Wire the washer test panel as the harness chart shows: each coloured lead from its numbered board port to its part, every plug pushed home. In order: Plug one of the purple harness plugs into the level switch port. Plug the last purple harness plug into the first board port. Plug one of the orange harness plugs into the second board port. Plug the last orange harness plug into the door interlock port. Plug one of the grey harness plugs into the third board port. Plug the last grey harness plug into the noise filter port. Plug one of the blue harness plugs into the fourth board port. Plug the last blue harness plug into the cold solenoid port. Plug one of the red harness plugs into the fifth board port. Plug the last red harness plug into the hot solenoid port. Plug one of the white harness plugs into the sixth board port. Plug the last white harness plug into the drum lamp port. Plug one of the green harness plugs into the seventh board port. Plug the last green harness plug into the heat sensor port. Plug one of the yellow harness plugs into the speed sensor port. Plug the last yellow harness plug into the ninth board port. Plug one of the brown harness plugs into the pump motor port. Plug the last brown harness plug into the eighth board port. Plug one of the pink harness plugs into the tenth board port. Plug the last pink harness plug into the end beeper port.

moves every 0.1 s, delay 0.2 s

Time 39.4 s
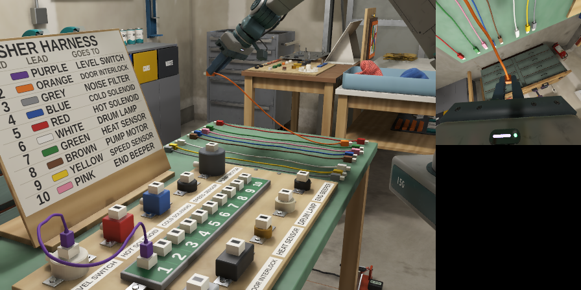C518 R493550587436575520443472423013e585474514

R495465457490507499500
R493471454489507498500
R492478451487508497500
R491484449486508496500
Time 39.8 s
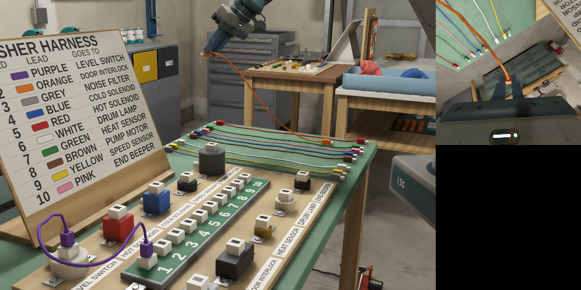C518 R491535568439578515435462434013e589467501

R490490446486509495500
R489494443485509495500
R489497442484509494500
R489497442484510494500
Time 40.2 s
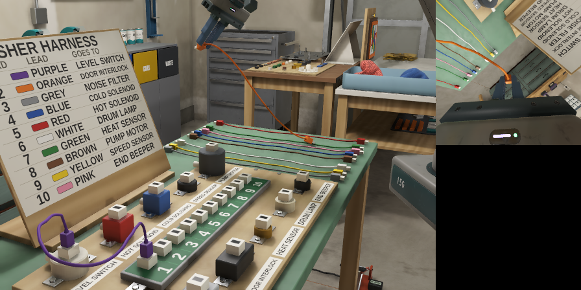C518 R488530546446584506425455452013e590465492

R489497442485510494500
R489496441485510495500e495500482
R490497441484509495500
R489497441484509494500
